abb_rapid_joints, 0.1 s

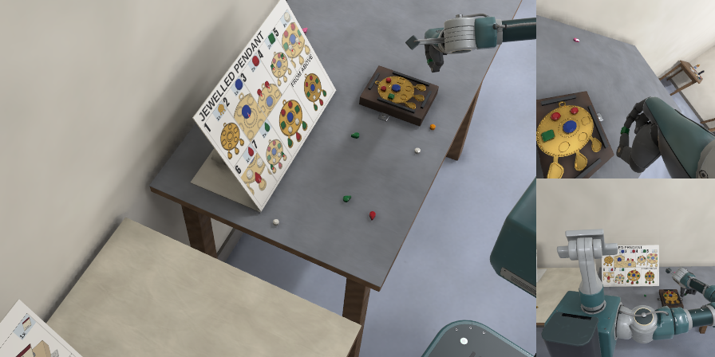R joints 103 76 -112 111 52 -77 88, 517 -398 87, 0 0 -100, 70 -72 0, 3, tips 17 33 107, 19 58 108, 7 45 64, -10 42 57, -21 41 52. Torso joints 622. Base. Camera -24 871 1471, 38 -44 -81, -78 -62 -3
MoveAbsJ [103.4,75.7,-112.2,110.9,51.9,-76.7,87.9], vmax, fine, tool0;
g_MoveTo 3.2;
Set_thumb [17.2,33.2,106.6];
Set_index [18.8,58.0,108.2];
Set_middle [6.7,44.8,64.1];
Set_ring [-10.0,41.9,57.3];
Set_little [-21.5,41.1,51.8];
Set_torso [621.8];
Set_base [0.0,0.0,0.0];

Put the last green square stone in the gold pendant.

g_MoveTo 0.0;
Set_thumb [16.8,35.3,105.5];
Set_index [19.4,53.0,105.8];
Set_middle [6.7,44.9,64.1];
Set_ring [-10.3,41.4,57.1];
Set_little [-20.8,40.2,52.3];
Set_base [0.0,0.6,0.0];
